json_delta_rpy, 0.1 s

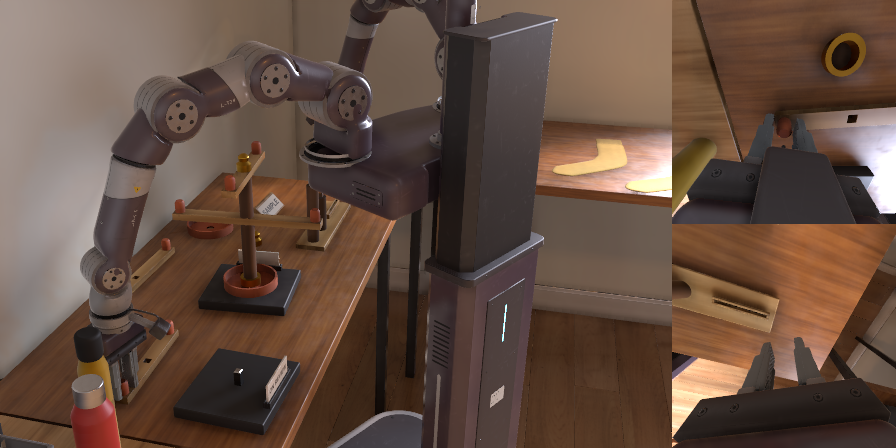R 448 -231 103, 0 0 -100, 85 -52 1, 30. L 139 624 31, 1 1 -100, 29 -96 0, 30. Base. Camera -903 1137 856, 64 -63 -43, -70 -71 -1

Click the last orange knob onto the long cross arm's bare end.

{"left": {"position": {"x": 0.4, "y": 0.3, "z": 5.5}}}
